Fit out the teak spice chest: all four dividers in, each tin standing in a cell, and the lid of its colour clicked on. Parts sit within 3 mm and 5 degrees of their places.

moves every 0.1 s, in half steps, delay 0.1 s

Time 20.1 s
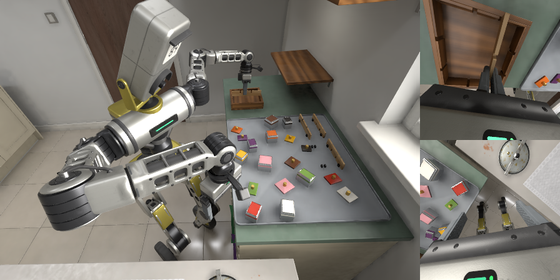C543 R501641332500600500432500427110e437579299 L542673533495598483498483402005e479608515

L497510497501502502500
L497512497
L499508498
L501506502500498500500
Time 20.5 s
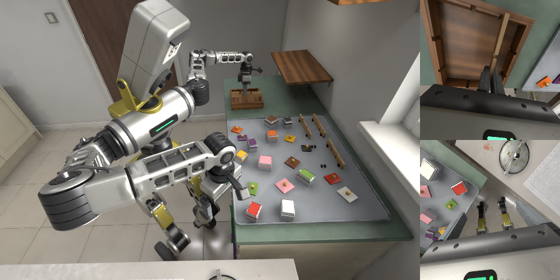C543 R501641332500600500432500427110e437579299 L542675532494598483497483401005e479608515

L500504504500496500500
L503504503
L504504500500498500500
L504506498503500497500
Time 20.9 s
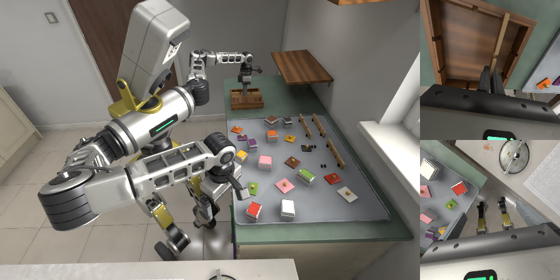C543 R501641332500600500432500427110e437579299 L542676533494598483499483401005e479609515

L502506499503500492500
L501504502504502494500
L500502504505504496500
L499502503510504498500
